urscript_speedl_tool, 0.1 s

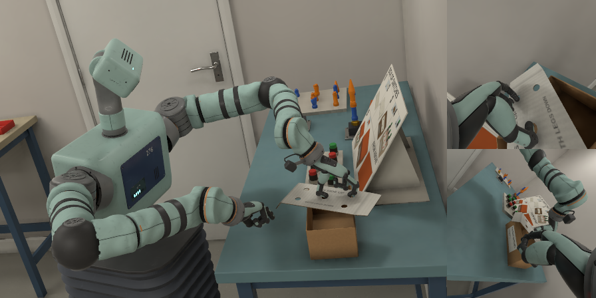R -46 709 1113, 25 96 8, 67 -23 70, 0, tips 27 65 80, 24 92 102, 5 33 53. L 150 708 1211, -3 100 -1, -97 -2 24, 30, tips 14 -11 92, 13 -69 92, 6 -38 53. Base. Camera 823, -8 39 92, 98 19 0

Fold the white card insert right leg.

speedl(in_tool([-0.090, -0.057, -0.040, -0.03, 0.18, 0.12]), a=5) # right
rq_move(255) # right
set_thumb([0.000, 0.000, 0.000]) # right
set_index([0.000, 0.000, 0.000]) # right
set_middle([0.000, 0.000, 0.000]) # right
speedl(in_tool([0.042, -0.005, -0.012, -0.02, 0.01, 0.70]), a=5) # left
rq_move(206) # left
set_thumb([0.000, 0.000, 0.000]) # left
set_index([0.000, 0.000, 0.000]) # left
set_middle([0.000, 0.000, 0.000]) # left
set_base([0.000, 0.000, 0.00])
